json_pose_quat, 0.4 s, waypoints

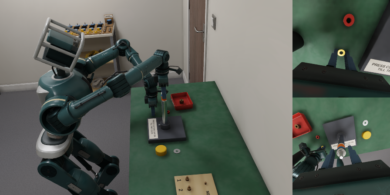R 521 8 240, 1 0 -100, 0 -100 0, 42. L 459 175 12, 0 0 -100, 1 -100 0, 22. Base. Camera 463 -1280 1015, -2 85 -52, 100 -2 -8
{"right": {"position": [0.521, 0.008, 0.240], "rotation": [0.002, 1.000, 0.002, 0.004], "gripper": 0.042}, "left": {"position": [0.459, 0.175, 0.012], "rotation": [0.000, 1.000, 0.003, -0.001], "gripper": 0.022}, "base": [0.000, 0.000, 0.000]}

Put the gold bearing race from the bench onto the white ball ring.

{"right": {"position": [0.525, -0.006, 0.283], "rotation": [0.003, 1.000, 0.002, 0.003]}, "left": {"position": [0.461, 0.172, 0.064], "rotation": [0.001, 1.000, 0.003, -0.001], "gripper": 0.000}}
